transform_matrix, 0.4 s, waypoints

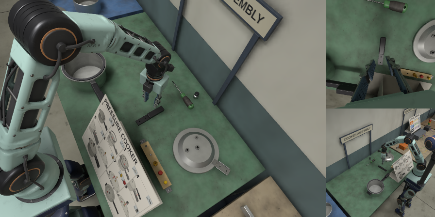R 504 129 1008, -2 1 -100, 46 -89 -2, 40. Base. Camera 246 -271 1767, 32 39 -86, 86 -49 10
matrix: 0.887 0.462 -0.017 0.504 0.462 -0.887 0.015 0.129 -0.008 -0.021 -1.000 1.008; gripper: 0.040
base: 0.000 0.000 0.000

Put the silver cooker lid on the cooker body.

matrix: 0.905 0.426 -0.003 0.563 0.426 -0.904 0.006 -0.020 0.000 -0.007 -1.000 0.981
